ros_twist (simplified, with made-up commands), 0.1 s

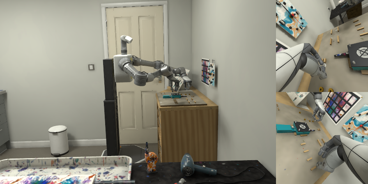R 547 -247 1023, 0 0 -100, 81 59 0, 21, tips 16 32 134, 26 69 136, 7 69 136, -11 43 71. L 723 63 969, 3 -4 -100, -52 85 -5, 0, tips 18 -40 122, 19 -62 124, 7 -48 72, -11 -45 64. Base. Camera 313 -2492 1437, -5 98 -18, 100 4 -4

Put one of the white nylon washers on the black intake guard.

right_twist: {linear: {x: -0.003, y: 0.002, z: 0.002}, angular: {x: 0.00, y: 0.00, z: 0.00}}
right_gripper: {position: 0.021}
right_thumb: {thumb_x: 0.000, thumb_y: 0.000, thumb_z: 0.000}
right_index: {index_x: 0.000, index_y: 0.000, index_z: 0.000}
right_middle: {middle_x: 0.000, middle_y: 0.000, middle_z: 0.000}
right_ring: {ring_x: 0.000, ring_y: 0.000, ring_z: 0.000}
left_twist: {linear: {x: -0.228, y: -0.050, z: 0.005}, angular: {x: 0.00, y: 0.00, z: 0.00}}
left_gripper: {position: 0.000}
left_thumb: {thumb_x: 0.000, thumb_y: 0.000, thumb_z: 0.000}
left_index: {index_x: 0.000, index_y: 0.000, index_z: 0.000}
left_middle: {middle_x: 0.000, middle_y: 0.000, middle_z: 0.000}
left_ring: {ring_x: 0.000, ring_y: -0.001, ring_z: -0.018}
cmd_vel: {linear: {x: 0.000, y: 0.000}, angular: {z: 0.00}}
